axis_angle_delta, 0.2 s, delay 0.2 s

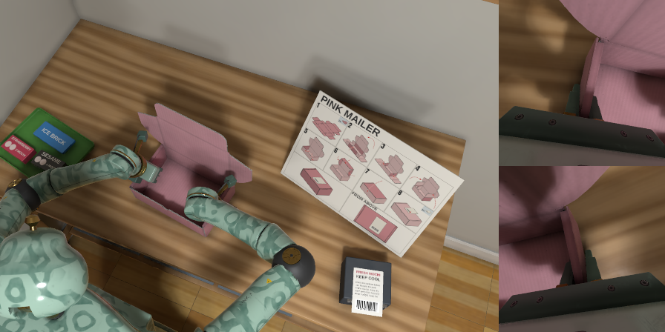R 527 -97 841, 39 -4 -92, -9 -100 0, 14. L 547 143 841, 40 -4 -92, -9 -100 0, 10. Base. Camera 107 -379 2100, 41 19 -89, 42 -91 0

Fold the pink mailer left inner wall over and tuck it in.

right position: 0.0 0.1 0.5; rotation: 0.87 -0.22 -0.44 0.2; gripper: 2.9
left position: 0.0 0.0 0.6; rotation: -0.85 -0.34 0.40 0.2; gripper: 2.8
base: 0.0 0.0 0.0
